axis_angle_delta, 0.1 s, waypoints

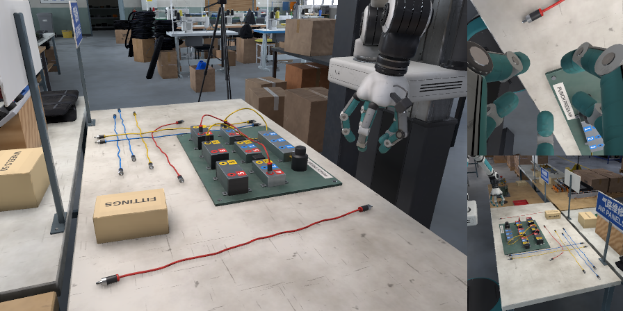R 348 348 164, 4 -14 -99, 26 -96 15, 56, tips 0 -36 146, 34 -11 146, 21 29 147, -21 29 146, -34 -11 146. Base. Camera 873 943 437, -31 -87 -39, -94 34 0

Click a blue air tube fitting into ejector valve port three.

position: 2.5 -3.2 -0.4; rotation: -0.97 -0.24 0.11 0.3; gripper: 5.7; thumb: 0.0 0.0 0.0; index: 0.0 0.0 0.0; middle: 0.0 0.0 -0.1; ring: 0.0 0.0 0.0; little: 0.0 0.0 0.0
base: 0.0 0.1 0.0
